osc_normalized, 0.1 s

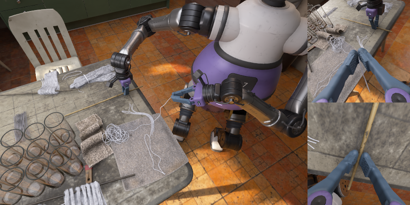R 206 -529 13, 0 0 -100, -71 -70 0, 5. L 312 -253 192, -3 -87 -48, -100 3 -1, 0. Camera 757 -228 725, -59 -15 -80, -27 96 2

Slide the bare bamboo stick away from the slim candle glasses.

[-0.048, 0.048, 0.006, 0.000, 0.000, 0.000, 0.90, 0.000, 0.000, 0.000, 0.000, 0.000, 0.000, 1.00]
